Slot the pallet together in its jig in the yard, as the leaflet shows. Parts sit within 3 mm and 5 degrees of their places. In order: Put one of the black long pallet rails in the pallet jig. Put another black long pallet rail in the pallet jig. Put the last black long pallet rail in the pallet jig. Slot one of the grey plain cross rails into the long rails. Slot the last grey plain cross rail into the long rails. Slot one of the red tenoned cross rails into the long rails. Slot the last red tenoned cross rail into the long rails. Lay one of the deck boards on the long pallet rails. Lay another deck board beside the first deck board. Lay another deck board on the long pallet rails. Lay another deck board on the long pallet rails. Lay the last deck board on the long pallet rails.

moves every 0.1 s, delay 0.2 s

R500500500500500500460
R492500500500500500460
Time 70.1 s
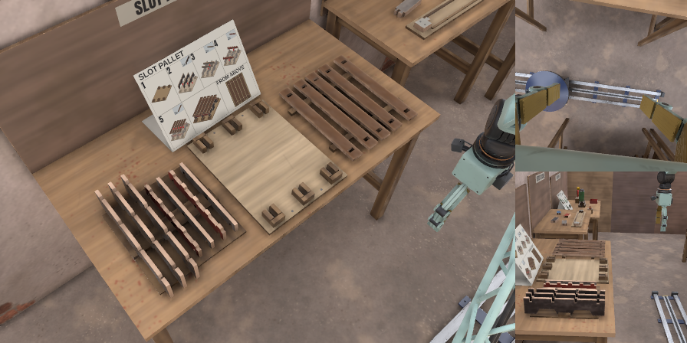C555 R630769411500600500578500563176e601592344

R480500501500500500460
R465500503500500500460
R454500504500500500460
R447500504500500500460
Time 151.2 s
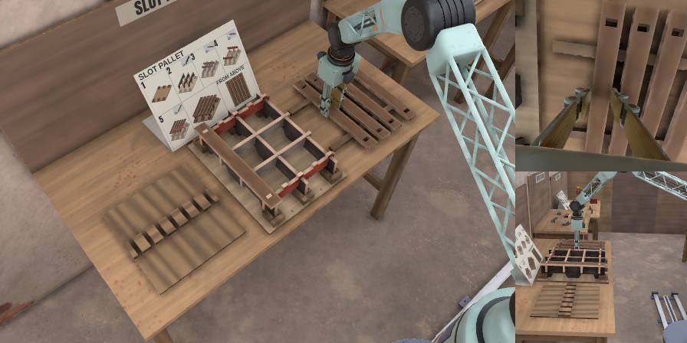C555 R570828553500600500579500562044e598665469

R490456491
R482455484
R473459478
R466468473
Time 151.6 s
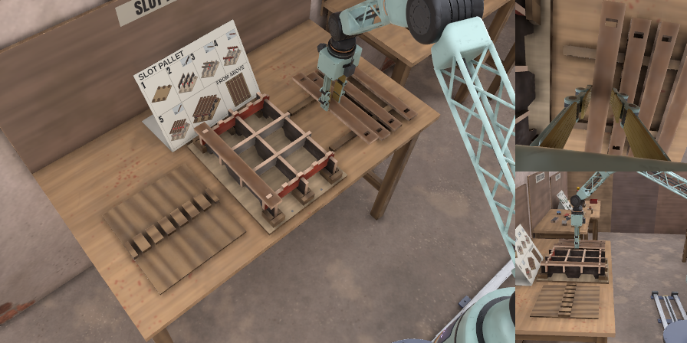C555 R567814550499600501579500562044e597652462

R462476469
R460483466
R458488466
R458492465
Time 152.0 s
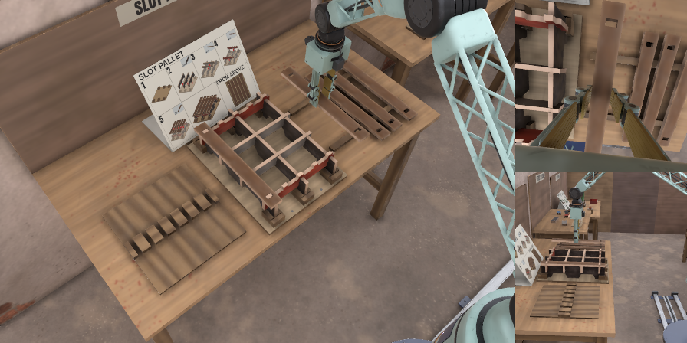C555 R549800537500600501579499562044e588641452

R457495465
R458497464
R458499465499499500500
R458500465
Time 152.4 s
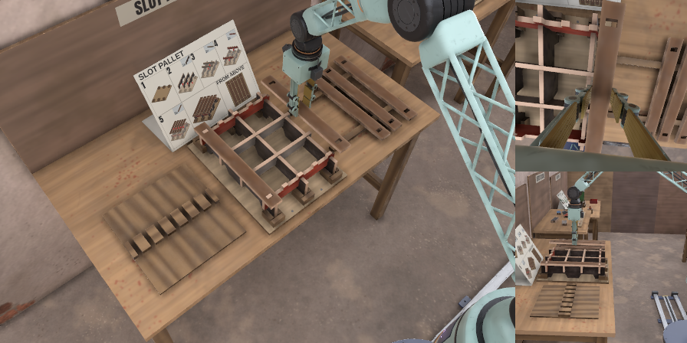C555 R533798523500600501579499562044e576637443

R457500465
R457500465
R457501465
R459503466
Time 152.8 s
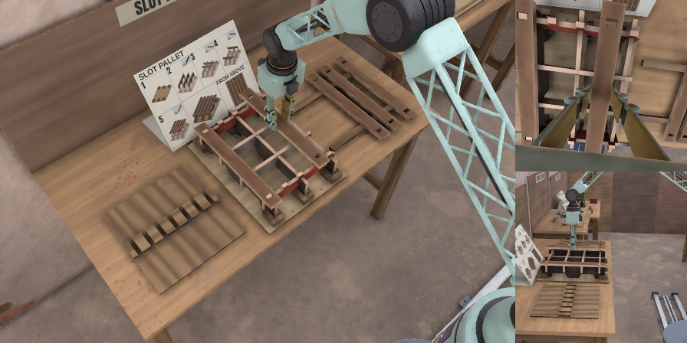C555 R512798507501600501578499562044e565636434

R462504468
R470507475
R481511484
R492510493
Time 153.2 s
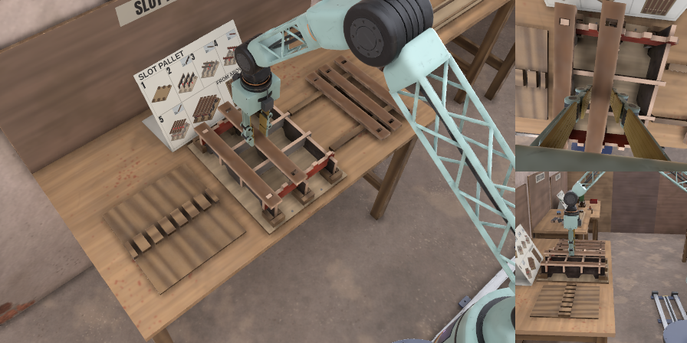C555 R497799494501600501578498562044e554638427

R498505498
hold
hold
hold
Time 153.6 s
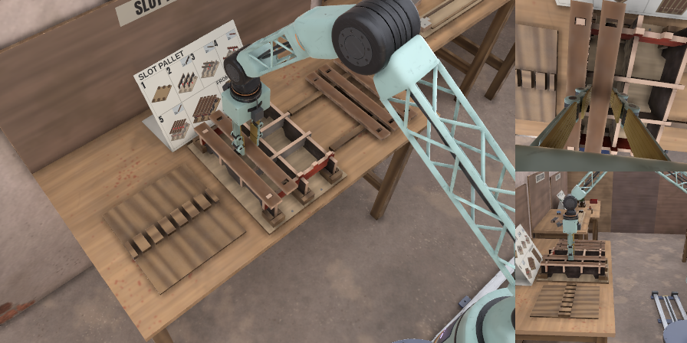C555 R493803491500600500578499562044e553639427

R500501500
R500503500
R500505500
R500505499
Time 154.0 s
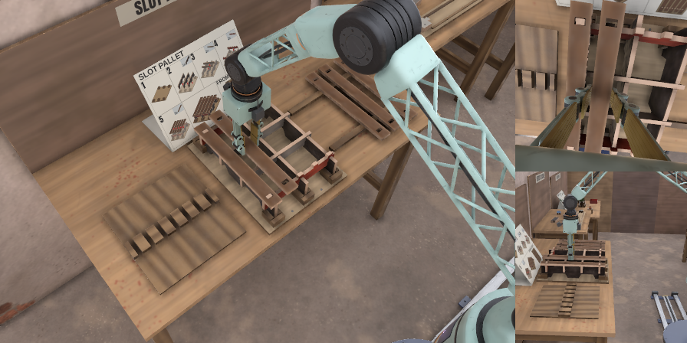C555 R493804492500600500578500562044e552640427

R500504500
R500504500
R500504500
R500505500
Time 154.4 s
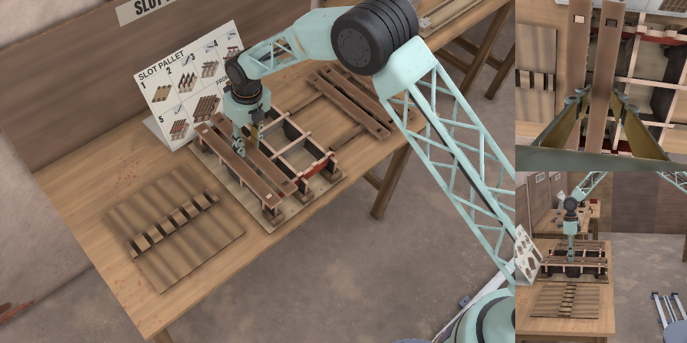C555 R493806491500600500578500562044e552641428

R500504500
hold
hold
R501501500500500500510
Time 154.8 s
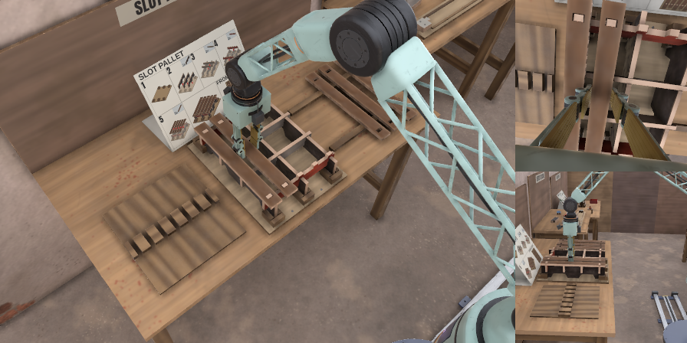C555 R493807492500600500578500562044e552642428

R501499500500500500507
R501490500
R501481501
R505482505
R512491511
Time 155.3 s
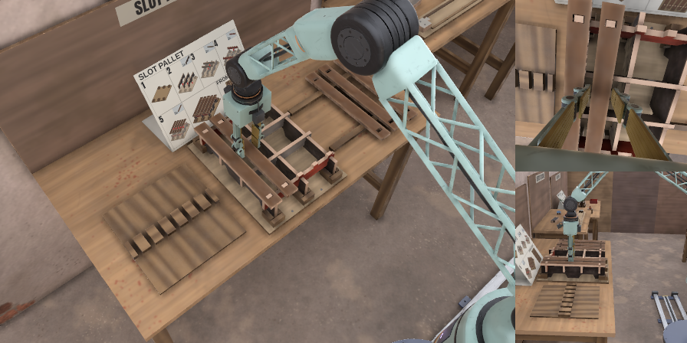C555 R494802492500600501578500562051e553639427

R523498519
R533499527
R540500533
R542501535
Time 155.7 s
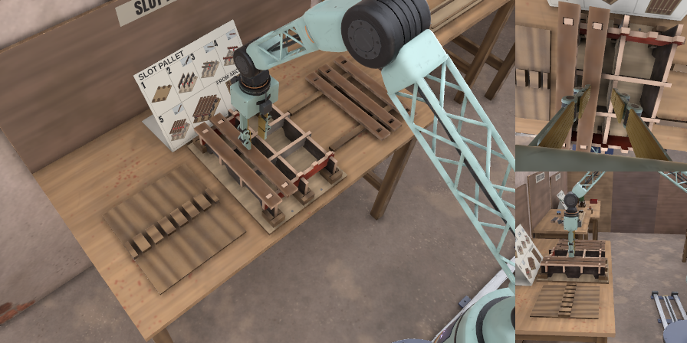C555 R505800501500600500578500562051e559637431

R542500535
R542500535
R542500535
R542500535
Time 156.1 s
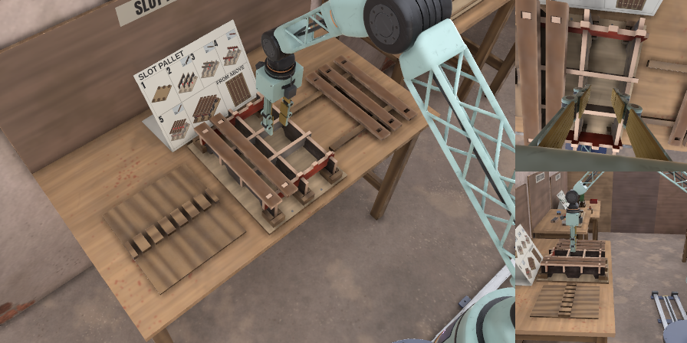C555 R521800514499600500578501562051e571638440

R542500535
R542501535
R542500535
R542501534
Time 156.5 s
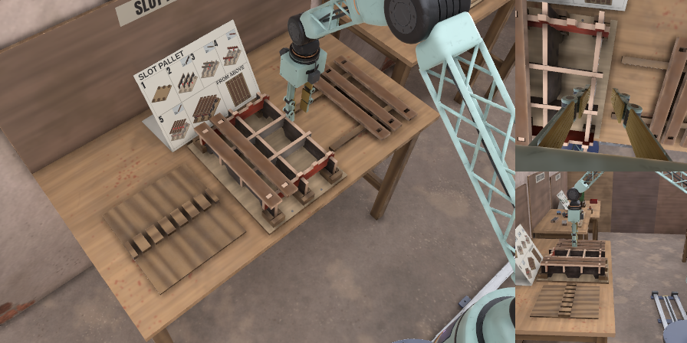C555 R540801529499600499578501562051e582640449

R541503535
R541505534
R541508535
R541510534
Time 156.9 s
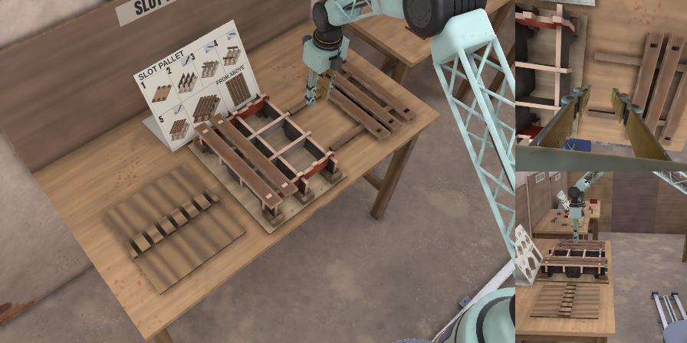C555 R561802545499600499578501562051e594645457

R539517533
R537523531
R531532526
R522537519
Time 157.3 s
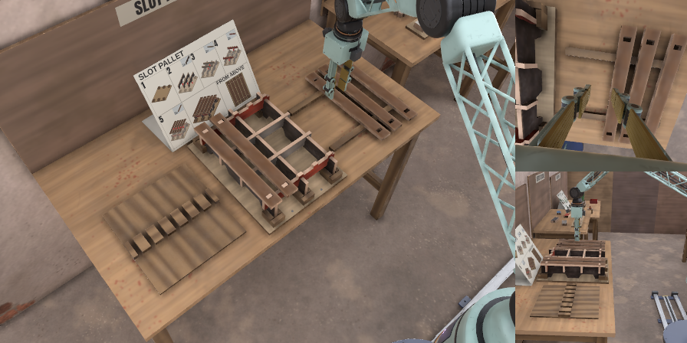C555 R576808558500600499578501562051e604655466

R512534510
R504525503
R500512501
R499504500
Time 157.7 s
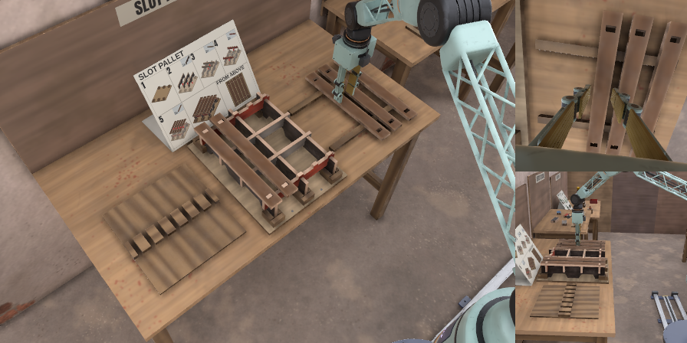C555 R583823563500600499578501562051e607667472

hold
hold
R500507500
R500513500
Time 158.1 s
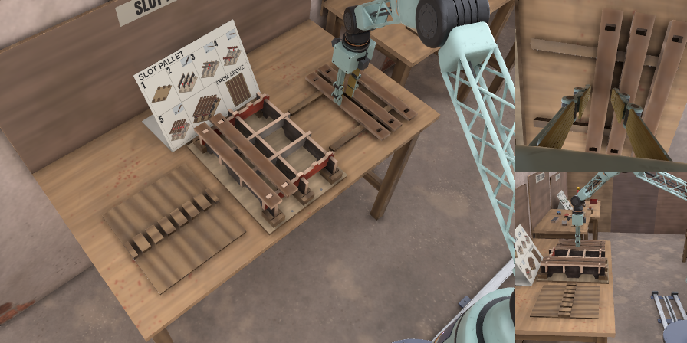C555 R582823563500600500578500562051e607667472

R500515500
R500510499
R500505499
hold
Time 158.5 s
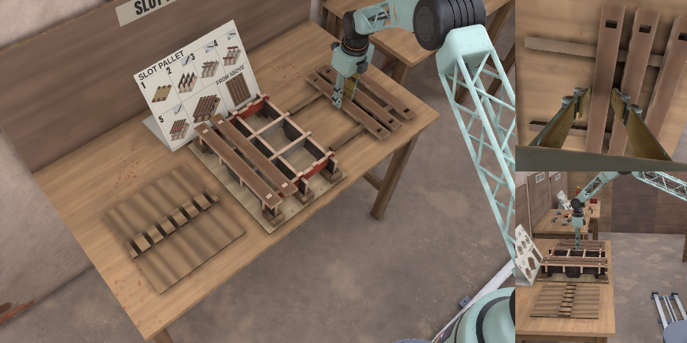C555 R583828563500600500578500562051e606670474

hold
R500500500500500500460
R500501500500500500460
R500501500500500500460
R500500500500500500490
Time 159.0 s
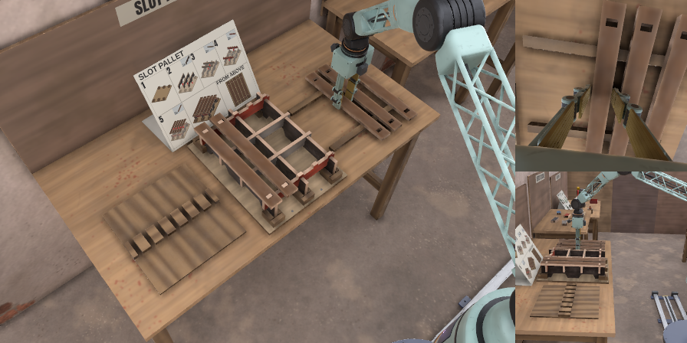C555 R583829563500600500578500562044e606670474

R500498500500500500490
R499488500500500500490
R498475499
R493460494
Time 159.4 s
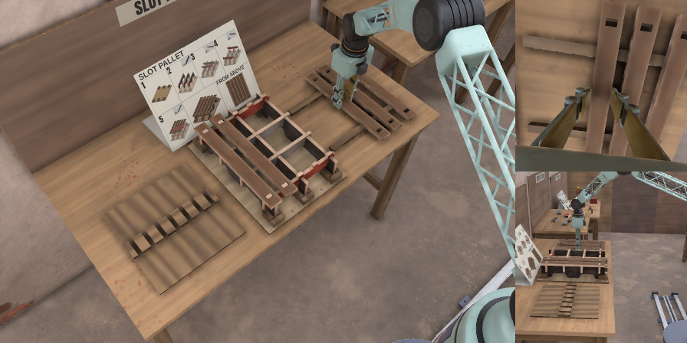C555 R582828563500600500578500562044e606669473

R486453488
R476455480
R469464475
R464473470
